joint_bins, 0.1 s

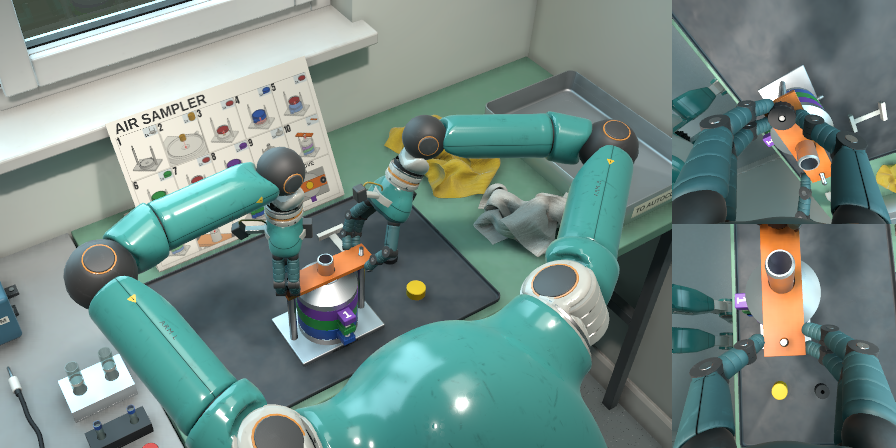R joints 95 81 -59 121 114 -66 61, 426 -124 156, 0 51 -86, 100 -1 0, 40, tips 0 -29 145, 12 27 146, -12 29 146. L joints 124 47 -77 105 -73 89 54, 429 16 171, 1 -1 -100, 85 -53 1, 21, tips 0 19 145, 12 -19 146, -12 -19 146. Torso joints 415. Base. Camera -434 431 1222, 62 -36 -70, -52 -85 -1

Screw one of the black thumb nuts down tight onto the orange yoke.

128 128 128 128 128 128 128 51 128 128 128 128 128 128 128 128 128 124 127 133 127 126 132 83 12 128 128 127 128 128 128 128 128 128 128 128 128 128
